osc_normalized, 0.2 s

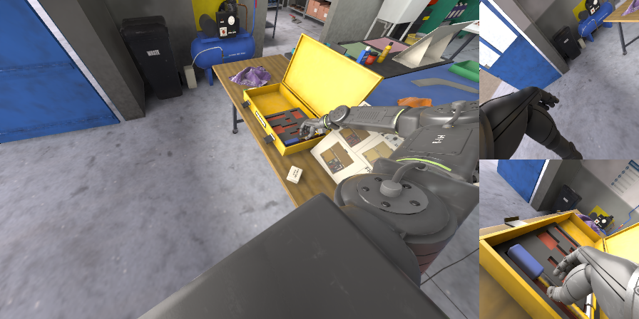R 420 -593 861, 3 8 -100, 100 -6 3, 19, tips 13 23 105, 17 55 106, 3 55 105, -11 56 102, -23 57 91. L 377 412 1222, 0 0 -100, -100 0 0, 81, tips 13 10 103, 18 -89 104, 3 -89 105, -11 -90 102, -24 -88 86. Base. Head -31 54. Camera 115 -39 1414, 50 -31 -81, -52 -85 0

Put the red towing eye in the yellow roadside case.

[0.048, 0.117, 0.182, -0.013, 0.007, -0.028, 0.52, 0.000, 0.000, 0.000, 0.000, 0.000, 0.000, 0.000, 0.000, 0.000, 0.000, 0.000, 0.000, 0.000, 0.000, 0.000, -0.001, -0.002, 0.001, 0.000, 0.000, 0.000, -1.00, 0.000, 0.000, 0.000, 0.000, 0.000, 0.000, 0.000, 0.000, 0.000, 0.000, 0.000, 0.000, 0.000, 0.000, 0.000, 0.000, 0.000, 0.000, 0.000, 0.000]
